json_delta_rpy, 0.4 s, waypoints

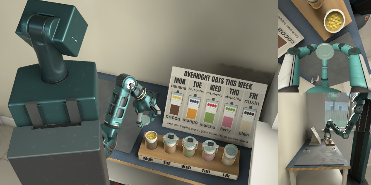R 351 -251 927, 0 0 -100, -4 100 0, 49, tips 0 -32 152, 29 17 152, -28 16 152. Base. Camera -588 -162 2012, 71 -5 -70, -9 -100 -2

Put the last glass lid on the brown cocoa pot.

{"arm": {"position": {"x": -73.7, "y": -20.8, "z": 12.8}, "rotation": {"roll": 0.1, "pitch": 0.0, "yaw": 2.3}, "grip": 0.23, "thumb": {"thumb_x": 0.0, "thumb_y": 8.3, "thumb_z": -2.8}, "index": {"index_x": -10.3, "index_y": -5.6, "index_z": -3.5}, "middle": {"middle_x": 10.8, "middle_y": -6.3, "middle_z": -4.1}}, "base": {"forward": 0.1, "left": 0.1, "turn_left": 0.0}}
